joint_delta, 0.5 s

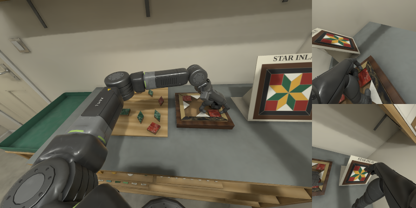R joints 134 18 -83 56 -95 95 -142, 601 -118 1228, -1 0 -100, 100 0 -1, 96, tips 15 -12 123, 21 106 124, 4 106 125, -13 107 122, -28 104 102. L joints 100 34 -89 88 97 -55 -10, 569 61 892, 1 0 -100, -47 88 0, 40, tips 16 -12 112, 15 -90 115, 6 -43 66, -10 -40 59, -22 -41 53. Torso joints 198. Base. Head 36 35. Camera 138 51 1289, 57 48 -66, 58 -81 -9

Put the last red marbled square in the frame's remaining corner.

R496501499503499498501500 L485687536664584450363497t499500501i500507498m500500508r500500506l501502507 T502 B500500500
